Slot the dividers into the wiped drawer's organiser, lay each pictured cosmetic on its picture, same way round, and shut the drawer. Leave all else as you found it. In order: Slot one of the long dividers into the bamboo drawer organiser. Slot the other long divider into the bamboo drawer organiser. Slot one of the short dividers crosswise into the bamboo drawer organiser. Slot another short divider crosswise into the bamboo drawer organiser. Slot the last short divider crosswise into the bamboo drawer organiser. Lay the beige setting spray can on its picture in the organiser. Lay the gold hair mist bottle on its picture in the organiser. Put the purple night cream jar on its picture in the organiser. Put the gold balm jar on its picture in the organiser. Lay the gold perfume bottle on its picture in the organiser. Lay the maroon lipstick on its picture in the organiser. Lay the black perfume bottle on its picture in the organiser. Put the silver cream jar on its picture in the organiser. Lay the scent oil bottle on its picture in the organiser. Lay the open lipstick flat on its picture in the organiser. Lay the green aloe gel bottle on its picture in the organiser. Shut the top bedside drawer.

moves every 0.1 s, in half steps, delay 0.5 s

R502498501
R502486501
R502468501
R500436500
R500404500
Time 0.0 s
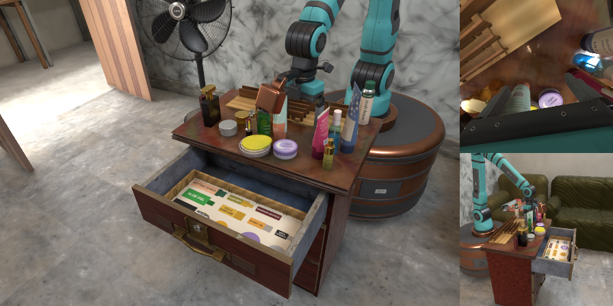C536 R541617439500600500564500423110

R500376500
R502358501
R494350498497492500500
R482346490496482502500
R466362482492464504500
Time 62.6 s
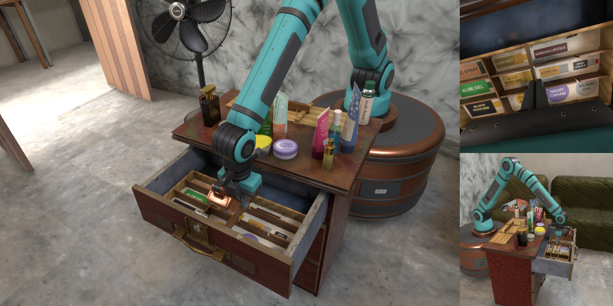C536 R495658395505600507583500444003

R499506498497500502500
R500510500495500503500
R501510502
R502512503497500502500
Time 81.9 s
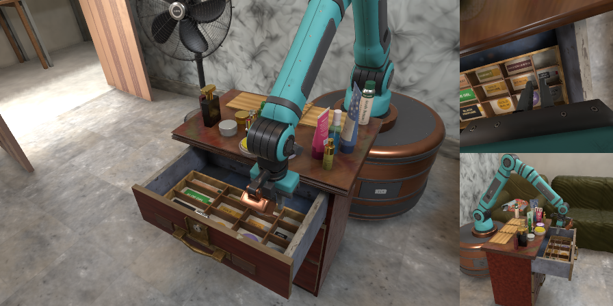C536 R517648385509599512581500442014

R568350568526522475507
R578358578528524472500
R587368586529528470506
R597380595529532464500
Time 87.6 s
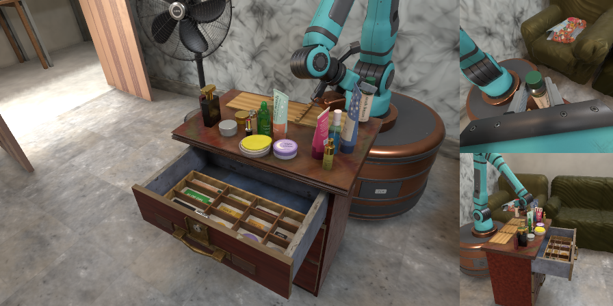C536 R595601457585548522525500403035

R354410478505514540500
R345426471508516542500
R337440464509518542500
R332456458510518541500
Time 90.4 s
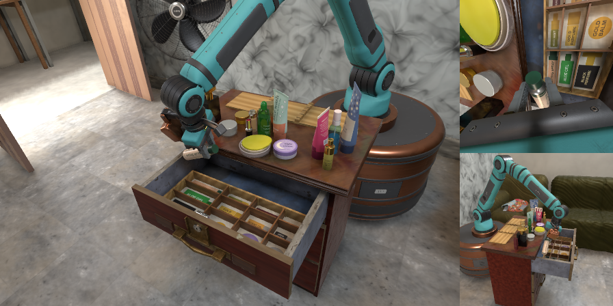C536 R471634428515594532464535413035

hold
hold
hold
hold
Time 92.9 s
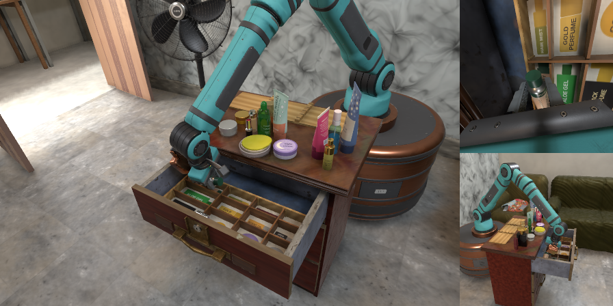C536 R472661427516593533458536417035

R497472490
R496470491
R496476493
hold
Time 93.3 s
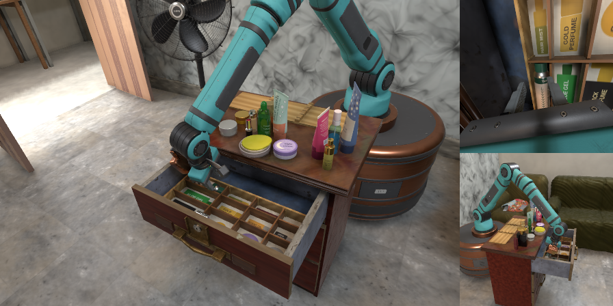C536 R472662427516593533458537417043

R502492499
hold
hold
hold
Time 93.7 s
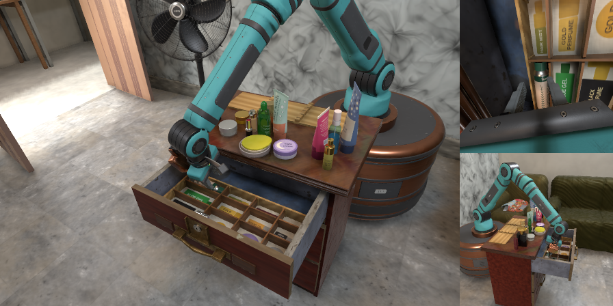C536 R471659426516593533458536417043

hold
hold
hold
R504482494494496496500
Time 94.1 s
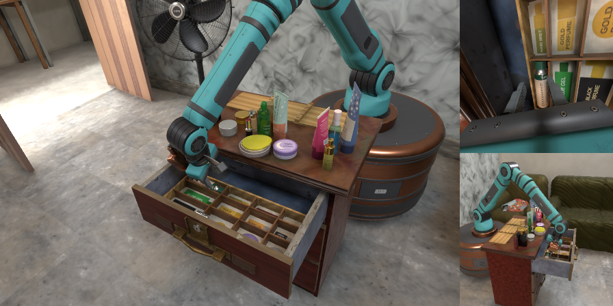C536 R471657425516593533458536417043

R510462484489492492500
R520430468481486485500
R534406455476482476500
R552388444470476467500
R571380440467474459497
R594386441467472452500
R613392443468470449497
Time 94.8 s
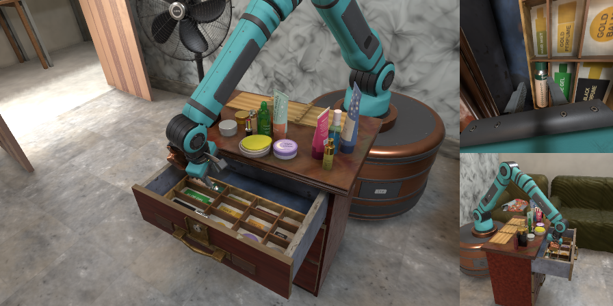C536 R472654424517594530461535415043

R632406448472470445500
R647416454475470441500
R659426460479470438500
R667434463482470437496
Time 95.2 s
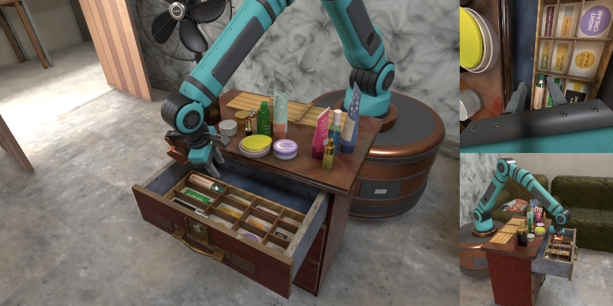C536 R480638416530593519478526406040

R667438468486470438500
R661440470491470439500
R642446476495474445500
R619454480498478453500
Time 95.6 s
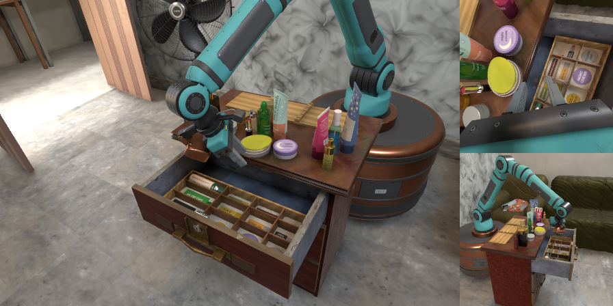C536 R497625408550585513497516401039

R587468486499488465500
R558478490501498478500
R533488494
hold
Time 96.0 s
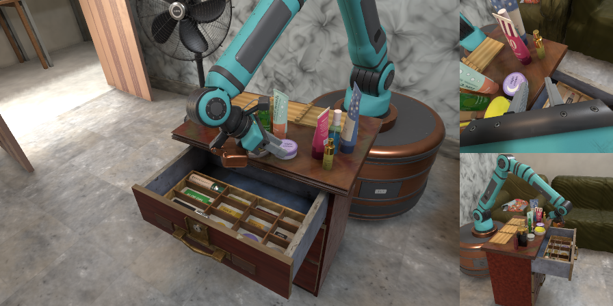C536 R522615403573566516517505402035

R506498500501502496500
hold
hold
hold
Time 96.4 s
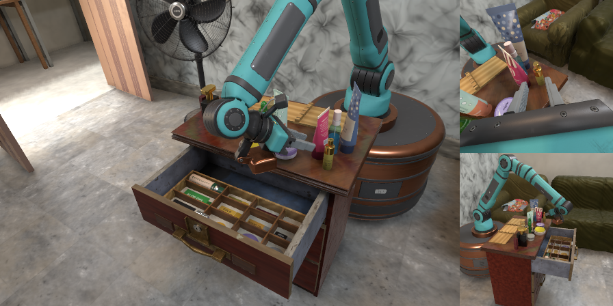C536 R539609399584549523526500404035

R501496502
hold
hold
hold
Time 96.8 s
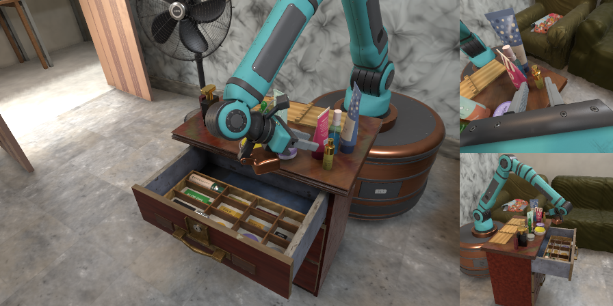C536 R540609399586547522525500403035

R511504505499496502500
R523512508499494502500
R543522511499490502500
R556530515500486500497
R560532517500486500500
R555530517
R544522513
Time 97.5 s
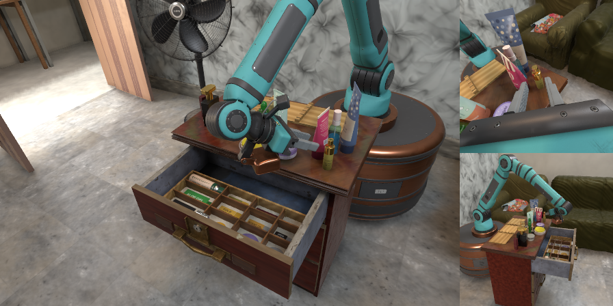C536 R540609399586547522525500403035

R530514511
R519506507
hold
hold
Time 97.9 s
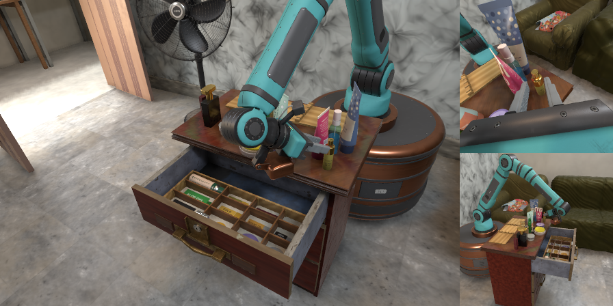C536 R549614401583547528532500405032

R502498501500500500496
hold
R499498502
R499498502500500500496
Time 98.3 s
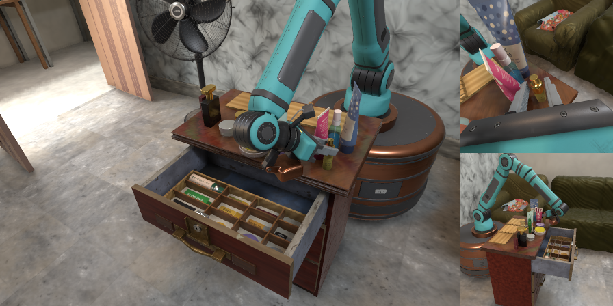C536 R554617403583547529533500406032

hold
R499496502500500500496
hold
hold
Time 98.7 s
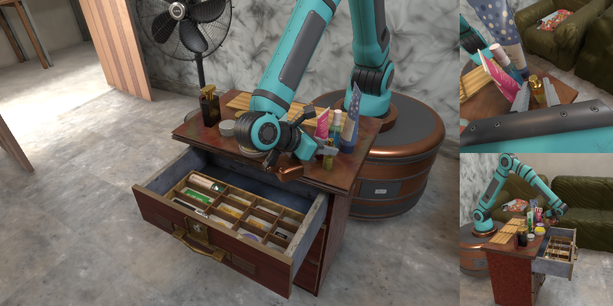C536 R554617403583547529533500406028

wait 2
R500480500
R492466499501500503500
R457462495505506515500
R415472495510512527500
R370484501511522540500
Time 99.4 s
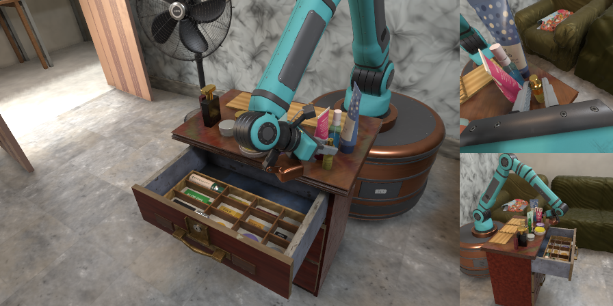C536 R554617403583547530533500406024

R342490513510528552500
R327490522510530557500
R322488530511530563500
R321494531515528562500
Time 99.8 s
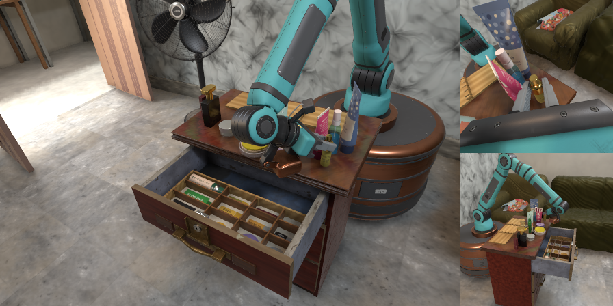C536 R551613402582550529532503405024

R324502532518526563500
R339524533521524562500
R361550532524524561500
R399590531527522557500
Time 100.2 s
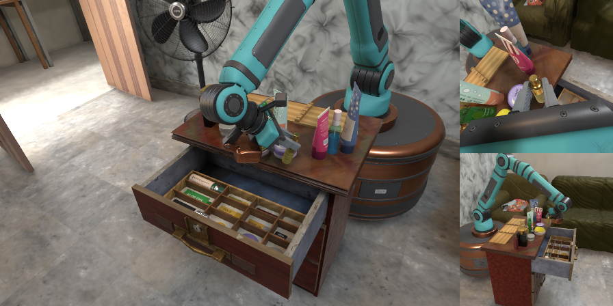C536 R527611403570568522516515402024

R436624525528520554500
R476648519527516547500
R507656513524514538500
R525642508517510529500
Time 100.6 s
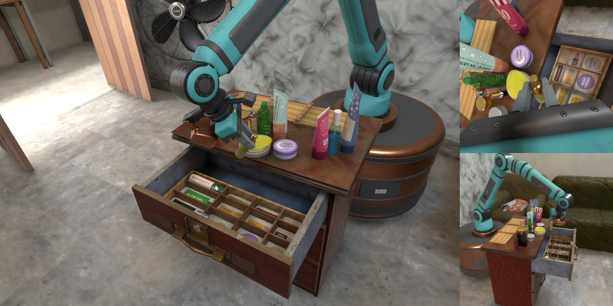C536 R500613408547586521495526404024

R531622508514508521500
R529588505509504514500
R523558505506504511500
R513532501
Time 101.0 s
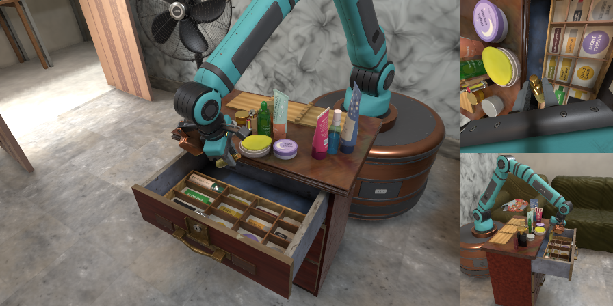C536 R490631412526592530476536410024

hold
hold
hold
hold
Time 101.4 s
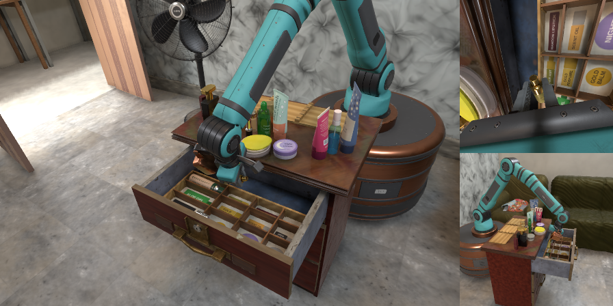C536 R494650413516592537468540414024

hold
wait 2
R499510503502500499500
R500526504
R500542504
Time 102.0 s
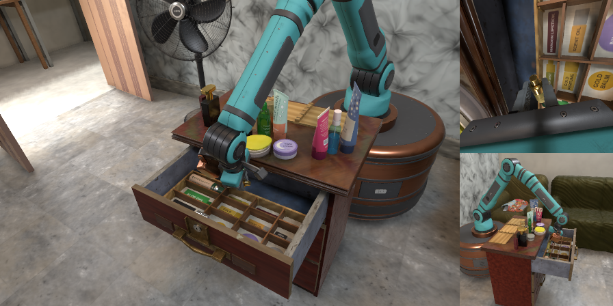C536 R495653413515592537466540415024

R501550502
R501550502
R503544501
R503530501500504500500
R502518499500506500500
R502508499500506500500
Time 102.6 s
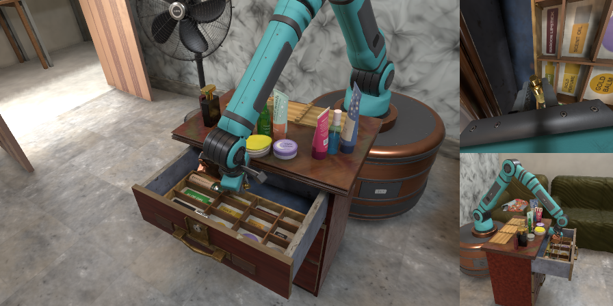C536 R495657413515591538466541415024

hold
hold
R501498502
hold
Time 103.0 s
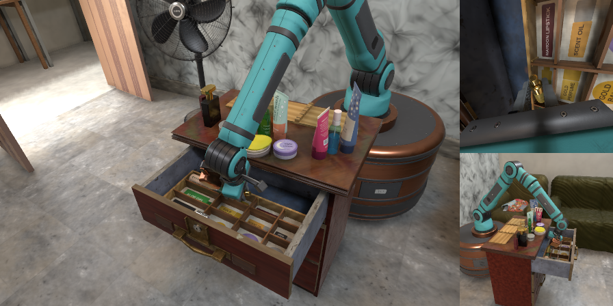C536 R495665413516591538466541416024

hold
R501498502500500500510
R501498502500500500504
R499492498
R498484494
R495470489
R494460485
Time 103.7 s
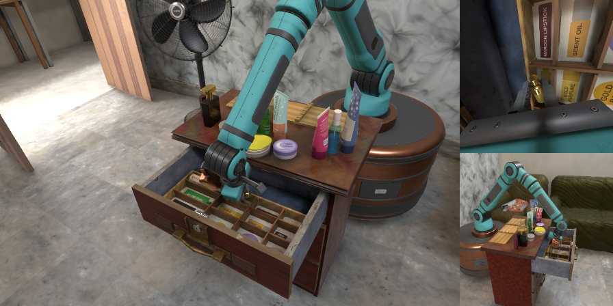C536 R495665413516591538464541416024

R494458485
R494464487
R497476493
R498486496
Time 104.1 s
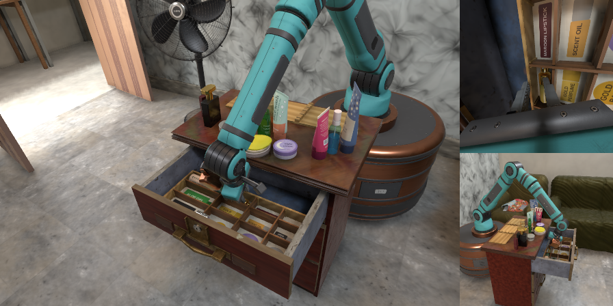C536 R495665413516591538464541416028

hold
hold
hold
hold
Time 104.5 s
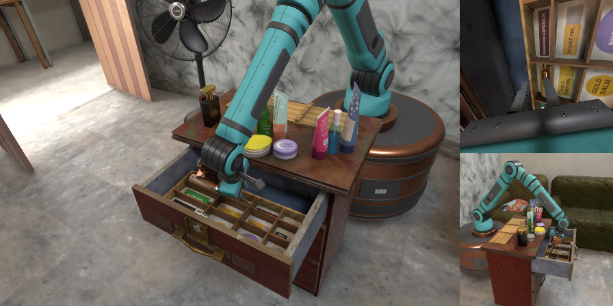C536 R494659411516591538464541416028

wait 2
R502482499
R504462494499500503500
R506430489
R509402485498498505503
R514376483496498506500
R521358484495500509510
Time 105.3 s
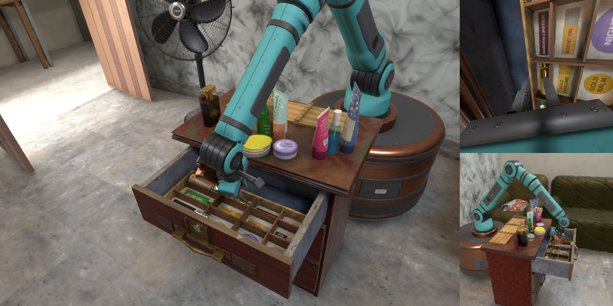C536 R494658410516591538464541416028

R537352490491504510500
R553356501489508514525
R579380519480518520500
R598406536474526525524
